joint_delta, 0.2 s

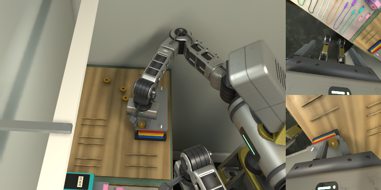R joints 82 77 -83 124 -92 91 166, 346 -313 919, 0 -1 -100, 87 -49 0, 38. L joints 109 30 -82 111 -68 100 -95, 347 75 1076, 0 0 -100, 0 -100 0, 110. Torso joints 382. Base. Camera 655 486 2103, -23 -60 -76, -95 31 4

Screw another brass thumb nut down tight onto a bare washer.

R512500512500515517500500 B500500500
